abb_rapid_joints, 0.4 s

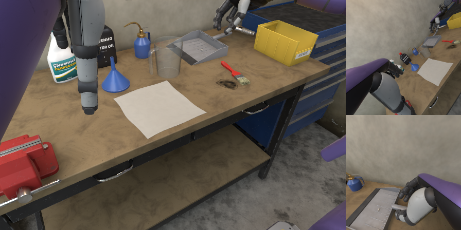R joints 73 34 -57 65 77 -53 35, 1050 -262 749, 2 59 -81, 100 -3 -1, 46, tips 26 46 217, 42 118 220, 11 118 219, -18 70 119, -37 69 104. L joints 25 78 17 130 85 -88 22, 568 544 974, 14 3 -99, -95 28 -13, 168, tips 26 19 216, 37 -182 218, 7 -183 219, -22 -184 213, -49 -181 180. Torso joints 451. Camera 105 634 1221, 65 -41 -64, -53 -85 1
T_ROB_R: MoveAbsJ [72.9,33.6,-57.0,64.6,77.0,-52.6,34.9], vmax, fine, tool0;
T_ROB_R: g_MoveTo 45.8;
T_ROB_R: Set_thumb [26.0,46.1,217.5];
T_ROB_R: Set_index [41.7,118.2,219.7];
T_ROB_R: Set_middle [11.3,118.1,218.9];
T_ROB_R: Set_ring [-17.8,70.1,119.5];
T_ROB_R: Set_little [-37.1,68.6,104.0];
T_ROB_L: MoveAbsJ [25.1,77.9,17.3,130.4,84.8,-88.3,22.1], vmax, fine, tool0;
T_ROB_L: g_MoveTo 168.0;
T_ROB_L: Set_thumb [26.3,18.5,216.2];
T_ROB_L: Set_index [36.8,-182.4,218.3];
T_ROB_L: Set_middle [7.0,-183.0,219.2];
T_ROB_L: Set_ring [-21.9,-184.0,212.8];
T_ROB_L: Set_little [-49.0,-180.8,180.0];
Set_torso [450.7];

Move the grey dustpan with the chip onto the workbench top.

T_ROB_R: MoveAbsJ [76.3,37.6,-56.2,71.1,77.9,-58.2,38.9], vmax, fine, tool0;
T_ROB_R: g_MoveTo 45.6;
T_ROB_R: Set_thumb [26.2,46.0,217.5];
T_ROB_R: Set_index [41.7,117.4,219.7];
T_ROB_R: Set_middle [11.3,118.1,218.5];
T_ROB_R: Set_ring [-17.8,70.1,115.5];
T_ROB_R: Set_little [-36.6,68.5,104.2];
T_ROB_L: MoveAbsJ [25.0,77.7,17.5,130.5,84.7,-88.4,22.0], vmax, fine, tool0;
